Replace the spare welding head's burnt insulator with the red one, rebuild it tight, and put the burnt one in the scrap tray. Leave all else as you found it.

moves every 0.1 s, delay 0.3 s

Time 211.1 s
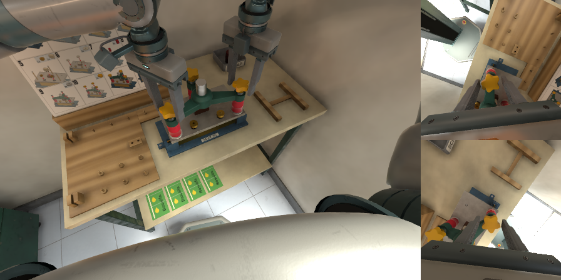C559 R523595352500600500576500435063e606521337 L471595327500600500416501554063e389540315

R500499499500429500500 L500499498500429500500e498487497
R500499498500429500500 L500499498500429500500
R500499499501429500500e499510503 L499499499500429500500
R500499499501429500500 L500499499500429500500
R500499499500429500500 L500499499500429500500
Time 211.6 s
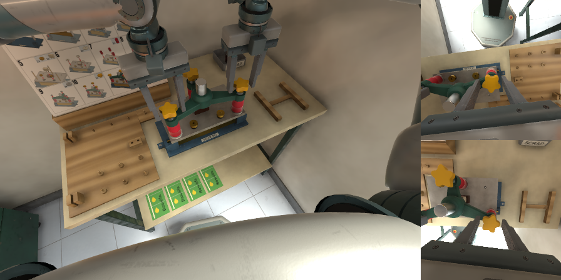C559 R523594352500600499590500543063e606525338 L471595327500600500417500445063e388535314

R499499498500429500500e498509503 L500499499500429500500e500486497
R499499498500429500500 L500499499500429500500
R500499498501429500500 L500499498500429500500
R500499499501429500500e499508502 L499499498500429500500
R500500499500429500500 L500499498500429500500
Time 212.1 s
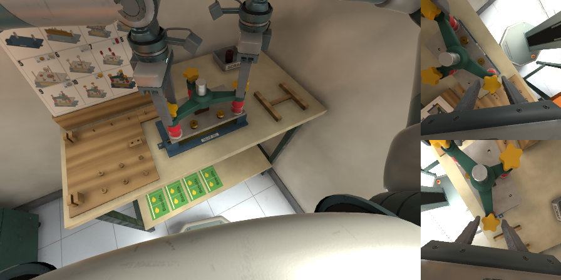C559 R523595352500600500508500600063e607530339 L472595327500600500506500400063e388529312

R500499499500429500500 L499499499500429500500e502484496
R500499499500429500500 L500499499500429500500
R500499499500429500500 L500499499500429500500
R500500498500429500500e499508502 L500499498500429500500
R499499498500429500500 L500499499500429500500
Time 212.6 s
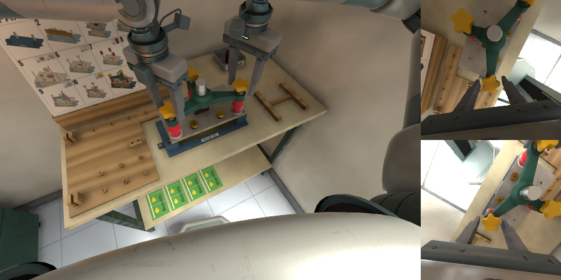C559 R523595352500600500417500556063e607533340 L472595327500600500590500455063e389522311

R499499498501441500500 L500499499500441500500
R499499499500463500500 L500499499500463500500
hold
hold
hold
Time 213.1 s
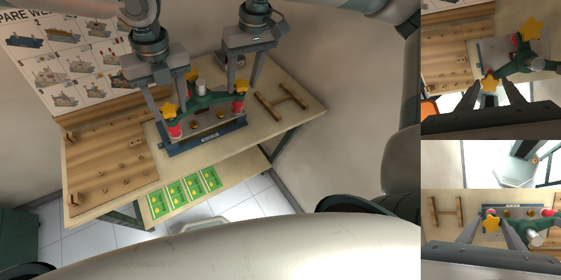C559 R523595352500600500407500463063e606536341 L472595327499600500587501549063e390515309

hold
R500499498501500500460 L499499498500500499460
R500499498501500500460 L499499498500500499460
R500499499500500500460 L499499498500500500460
R499499499500500500490 L500499499501500500490
R499499499500504500490 L500499499501504500490e500499500
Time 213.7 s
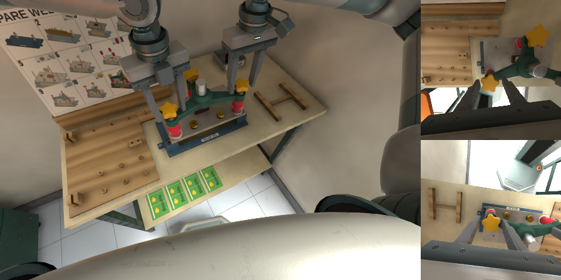C559 R523595352500600500410500456058e606537341 L472595327500600500583500556051e390515309

R500499498500520500490 L500499499501523500490e499504501
R500499498500538500500 L500499498501544500500
R500499498500552500500e500494499 L500500498501560500500
R500499498500557500500 L500500498500567499500
R499499498500559500500 L500500498500569499500
